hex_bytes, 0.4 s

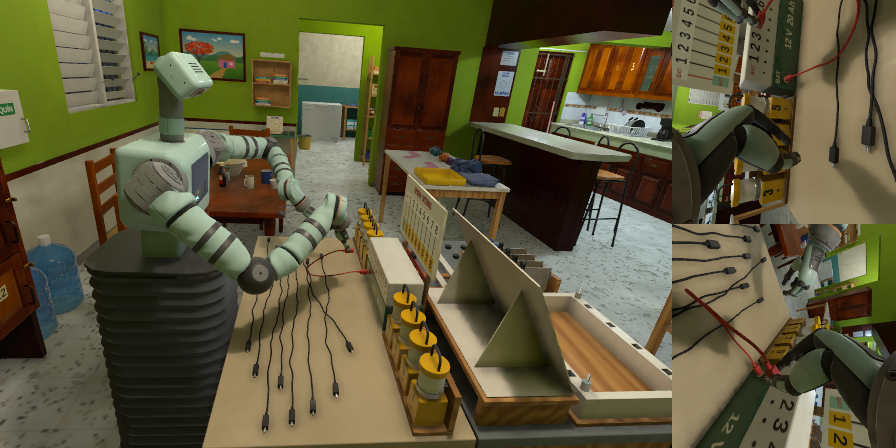R 70 513 1090, 42 91 4, -9 0 100, 2, tips 12 29 104, 14 49 106, 6 38 52. L -27 561 1305, 21 91 36, -88 1 48, 6, tips 13 -26 104, 13 -52 105, 5 -36 62. Base. Camera 676, 2 37 93, 100 -6 0

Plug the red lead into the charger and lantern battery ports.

71EAD89C2800800800FF080D8017FF8008008008008008006C3C639385A98002F8E41800800800800800800800800800800800800
